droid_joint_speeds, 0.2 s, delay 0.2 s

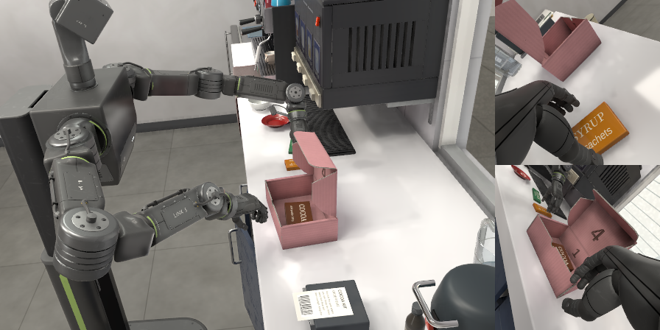R joints 90 75 -113 133 42 -26 40, 433 -171 1009, 18 17 -97, 71 66 25, 22, tips 13 22 104, 18 57 105, 3 57 105, -10 58 102, -23 59 92. L joints 69 38 -78 44 118 -75 -90, 596 279 927, 0 0 -100, -7 100 0, 71, tips 13 3 104, 18 -81 106, 3 -81 105, -11 -82 102, -23 -80 90. Torso joints 798. Base. Camera 472 -1092 1725, -3 86 -51, 100 -2 -8

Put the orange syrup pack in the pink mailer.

[0.00, 0.00, 0.00, 0.00, 0.00, 0.00, 0.00, 0.73, 0.000, 0.000, 0.000, 0.000, 0.000, 0.000, 0.000, 0.000, 0.000, 0.000, 0.000, 0.000, 0.000, 0.000, 0.000, -0.07, -0.07, 0.03, -0.14, -0.01, 0.01, -0.10, 0.13, 0.000, 0.000, 0.000, 0.000, 0.000, 0.000, 0.000, 0.000, 0.000, 0.000, 0.000, 0.000, 0.000, 0.000, 0.000, 0.000, 0.000, 0.000, 0.00]
